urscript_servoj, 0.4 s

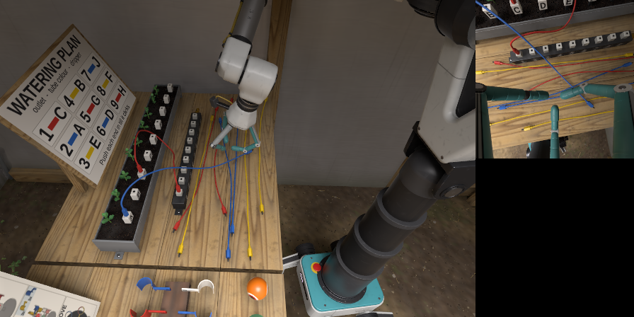R joints 93 57 -124 118 -125 61 33, 442 -262 139, 29 -10 -95, -73 -67 -15, 23, tips 0 -18 168, 16 9 167, -15 9 168. Torso joints 528. Base. Camera 473 331 786, -8 -65 -76, -99 11 1
servoj([1.6305, 0.9946, -2.1662, 2.0622, -2.1796, 1.0715, 0.5745])
rq_move(221)
set_thumb([0.000, -0.018, 0.168])
set_index([0.016, 0.009, 0.167])
set_middle([-0.015, 0.009, 0.168])
set_torso([0.528])
set_base([0.000, 0.000, 0.0000])

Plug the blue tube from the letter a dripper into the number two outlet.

servoj([1.4628, 1.2336, -2.1648, 1.8967, -1.9474, 0.8601, 0.0104])
set_base([0.000, 0.000, -0.0001])
